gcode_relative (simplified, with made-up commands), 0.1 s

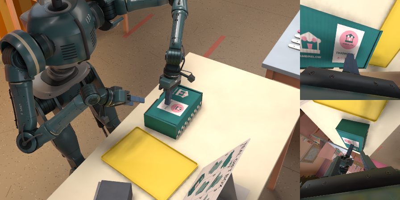R 388 15 188, 33 77 -55, -80 -9 -59, 60. L 430 167 100, 4 -25 -97, 13 -96 26, 0. Base. Camera 1135 -759 1179, -48 56 -68, 77 63 -3

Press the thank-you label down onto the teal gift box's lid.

T2 G91 G1 X-5.9 Y-1.1 Z-2.3
